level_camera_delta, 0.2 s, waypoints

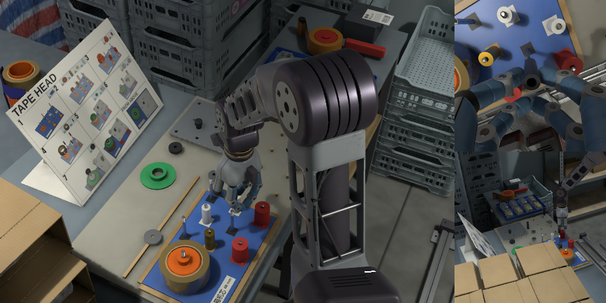R 20 1006 825, 0 100 1, 79 -1 61, 10, tips 18 -12 146, 18 15 146, -18 6 147, -18 -5 147. Base. Camera 1169, 0 72 69, 100 0 0

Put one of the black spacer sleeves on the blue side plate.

R498504497500500500490t500506497i500490496m500489495r500512495 B500500500
